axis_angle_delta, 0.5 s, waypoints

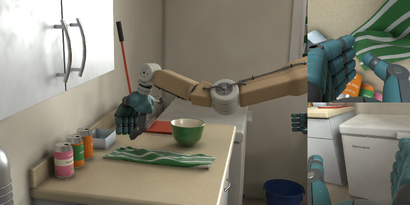R 595 -352 850, 52 84 -13, 85 -53 -2, 156, tips 0 -96 181, 43 93 184, 14 93 184, -14 93 184, -43 93 184. L 561 737 1006, 24 21 -95, -97 -5 -25, 14, tips 0 21 180, 43 -18 184, 14 -18 184, -14 -18 184, -43 -18 184. Camera -901 1495 1521, 84 -50 -23, -51 -86 0

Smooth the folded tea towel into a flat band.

right position: 0.0 0.0 0.0; rotation: 0.41 -0.64 -0.66 0.1; thumb: 0.0 0.0 0.0
left position: 1.1 -0.1 -0.6; rotation: -0.76 0.64 -0.13 0.5; gripper: 3.2; thumb: 0.0 1.1 0.0; index: 0.0 -1.1 0.0; middle: 0.0 -1.1 0.0; ring: 0.0 -1.1 0.0; little: 0.0 -1.1 0.0
